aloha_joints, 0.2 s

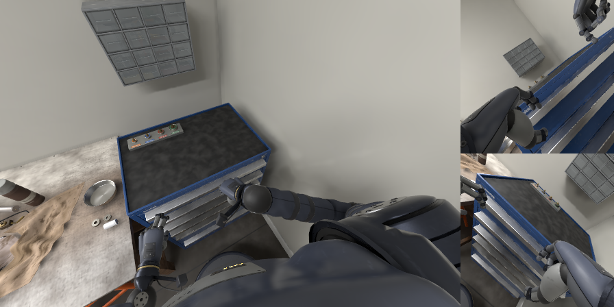R joints 7 38 -51 138 3 -83 46, 341 -99 995, 0 0 -100, 96 30 0, 39, tips 15 10 125, 15 84 126, 6 44 75, -10 40 66, -21 39 59. L joints 5 54 -82 118 -73 -65 111, 346 154 935, 63 -13 -77, -75 15 -64, 43, tips 14 -20 124, 24 -74 125, 6 -82 125, -10 -40 66, -22 -39 60. Torso joints 873. Base. Head -20 52. Camera 121 -25 1577, 58 -21 -79, -34 -94 0
[0.094, 0.937, -1.424, 2.061, -1.277, -1.127, 1.934, 0.45, 0.014, -0.020, 0.124, 0.024, -0.074, 0.125, 0.006, -0.082, 0.125, -0.010, -0.040, 0.066, -0.022, -0.039, 0.060, 0.125, 0.660, -0.898, 2.416, 0.047, -1.456, 0.807, 0.40, 0.015, 0.010, 0.125, 0.015, 0.084, 0.126, 0.006, 0.044, 0.075, -0.010, 0.040, 0.066, -0.021, 0.039, 0.059, 0.873, 0.000, 0.000, 0.000, -0.349, 0.906]

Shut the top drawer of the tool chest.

[0.061, 0.959, -1.462, 2.118, -1.316, -1.183, 1.915, 0.42, 0.015, -0.019, 0.124, 0.024, -0.074, 0.125, 0.006, -0.076, 0.125, -0.010, -0.040, 0.066, -0.021, -0.039, 0.059, 0.128, 0.658, -0.898, 2.416, 0.048, -1.458, 0.806, 0.41, 0.015, 0.010, 0.125, 0.015, 0.084, 0.126, 0.006, 0.044, 0.075, -0.010, 0.040, 0.067, -0.020, 0.039, 0.059, 0.872, 0.000, 0.000, 0.000, -0.349, 0.906]
